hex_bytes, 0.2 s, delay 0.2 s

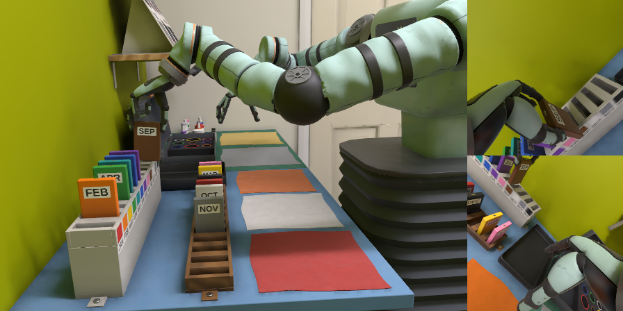R 9 166 1047, 0 100 0, -100 0 -5, 81, tips 13 -10 103, 18 89 104, 3 90 105. L -189 140 815, -9 100 -1, 99 9 5, 33, tips 14 -8 105, 13 -71 106, 5 -37 53. Base. Camera 345, -1 25 97, 100 3 0

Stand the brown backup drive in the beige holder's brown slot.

80080080080080080000080080080080080080080080080080079C815800800800C6D800800800800800800800800800800800800
